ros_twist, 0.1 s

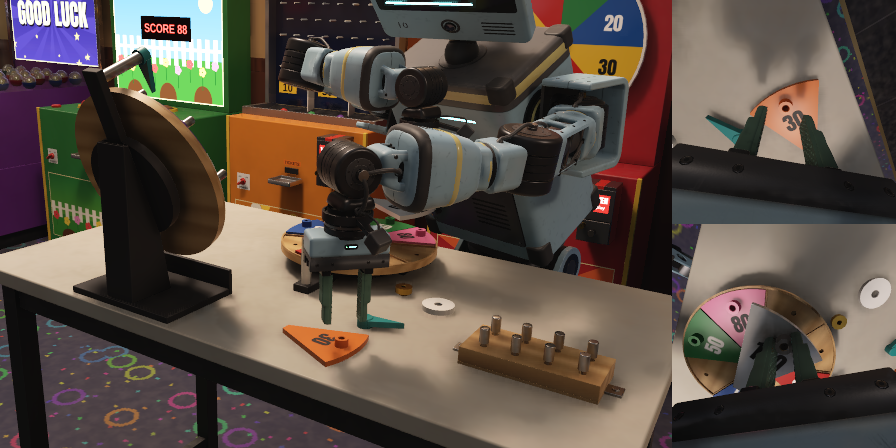R 375 119 977, 0 0 -100, 50 87 0, 19. L 687 280 899, -1 -1 -100, 89 -46 0, 40. Base. Camera 1312 956 1304, -64 -71 -29, -75 66 3

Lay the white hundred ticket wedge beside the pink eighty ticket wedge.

right_twist: {linear: {x: -0.015, y: 0.080, z: -0.165}, angular: {x: 0.04, y: -0.07, z: 0.49}}
right_gripper: {position: 0.001}
left_twist: {linear: {x: 0.000, y: 0.000, z: 0.000}, angular: {x: 0.00, y: 0.00, z: 0.00}}
left_gripper: {position: 0.040}
cmd_vel: {linear: {x: 0.000, y: 0.000}, angular: {z: 0.00}}
